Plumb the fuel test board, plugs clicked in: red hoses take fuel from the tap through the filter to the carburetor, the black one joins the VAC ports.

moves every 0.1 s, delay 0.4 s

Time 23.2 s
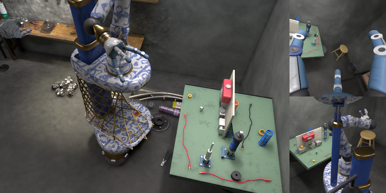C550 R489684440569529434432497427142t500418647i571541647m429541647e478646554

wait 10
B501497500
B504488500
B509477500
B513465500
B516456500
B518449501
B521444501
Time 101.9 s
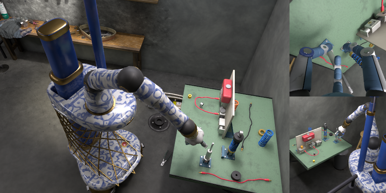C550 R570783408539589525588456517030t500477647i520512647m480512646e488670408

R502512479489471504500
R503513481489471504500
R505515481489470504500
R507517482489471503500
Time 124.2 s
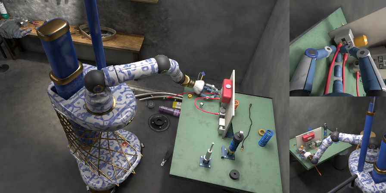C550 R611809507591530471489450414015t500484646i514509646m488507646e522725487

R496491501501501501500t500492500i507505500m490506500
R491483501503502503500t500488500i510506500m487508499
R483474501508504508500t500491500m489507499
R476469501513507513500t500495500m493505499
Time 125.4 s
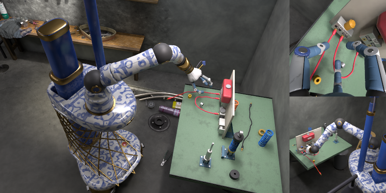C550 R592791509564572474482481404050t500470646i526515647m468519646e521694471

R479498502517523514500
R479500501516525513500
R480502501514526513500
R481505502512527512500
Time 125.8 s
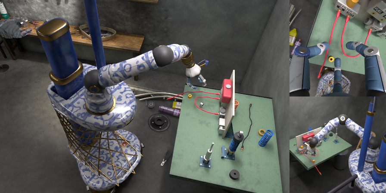C550 R583788510542589481462497407046t500470646i526515647m473515647e521691463

R481507502511528511500
R482507502509528510500
R483507502508528510500
R483508502507529510500
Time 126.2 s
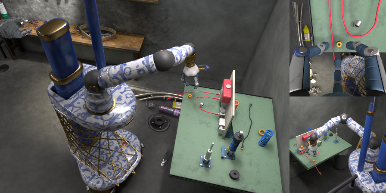C550 R573788511518598490431506428045t500470646i526515647m473515647e522691456

R484508501505529509500
R485508500504528510500
R485509500503529510500
R486510500502529510500
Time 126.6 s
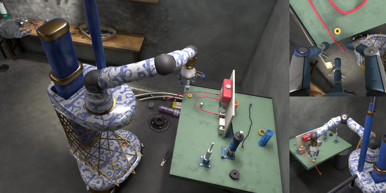C550 R565791513501600499407501463045t500470646i526515647m473515647e523694453

R486510500500529510500
R488509499499528511500
R488509499498528511500
R489510499497528510500
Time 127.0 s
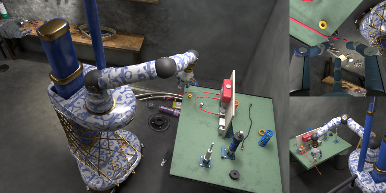C550 R558795513488599507401487506045t500470646i526515647m473515647e523696450

R489512499496528510500
R489515499495528511500
R490521499494527511500
R490526500494523510500
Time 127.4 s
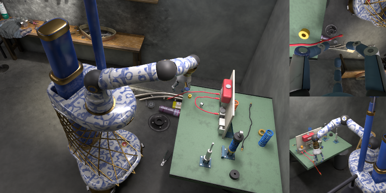C550 R551799514475596513419472551045t500470646i526515647m473515647e524699449

R493525501495515506500
R496521501497508503500
R498512500
hold
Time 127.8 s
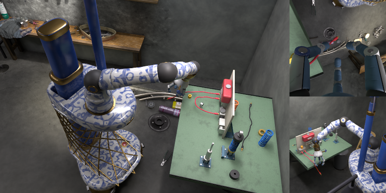C550 R547807513466593516446467577045t500470646i526515647m473515647e525703450

hold
hold
hold
R500503502500500501500t500502500i497498500m502499500
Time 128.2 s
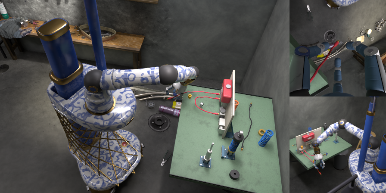C550 R546814514463592517456467584045t500470646i526515647m473515647e527709452

R500508504501500502500t500505500i495497500m504498500
R500515507501500503500
R500519509500499504500t500505500i496498500m504498500
R500522509i496498499m503498499
R499523507500500501500t500509497i487493495m512493495
R499518504t500501499i498499499m502499499
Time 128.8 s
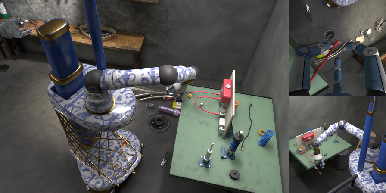C550 R546816515461591517457466584039t500473646i524514647m476514647e527714454

R499511502t500506498i492495497m508496497
Rt500496502i506503503m496502503
R500501500500500500500i505503502
hold
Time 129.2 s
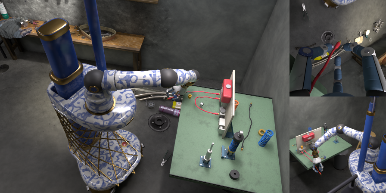C550 R545826519458589517458464583023t500479645i516509645m483510644e528723459

hold
R500504502499498501500t500503500i498498500m502499500
R500508504498497503500t500505500i496497500m505497500
R500506503t500505500
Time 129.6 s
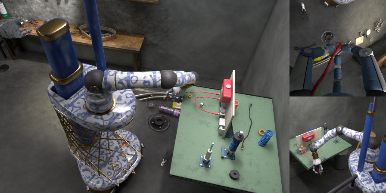C550 R545828519458589517458464583026t500478646i517510646m482510646e528724459

R500503501t500505500i496498500m505497500
R500501500t500505500i496498500m505497500
Rt500505500i496498500m505497500
Rt500505500i496498500m505497500
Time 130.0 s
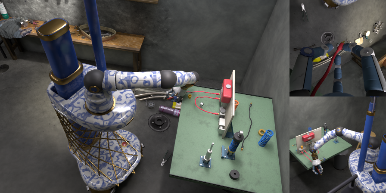C550 R545830520455588515457464583024t500480647i518510647m483510647e528727463

Rt500505500i495497500m505497500
Rt500505500m505497500
Rt500505500i495497500m505497500
Rt500505500i495497500m505497500
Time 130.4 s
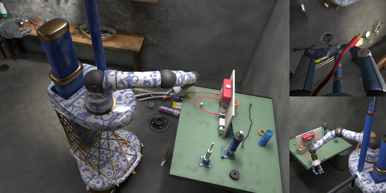C550 R545830520456588514456465583014t500485647i514508647m488507647e528727463

Rt500505500i495497500m504498499
Rt500502499i497498499m504498498
Rt500506497i494496496m507496495
Ri494496496m507495496
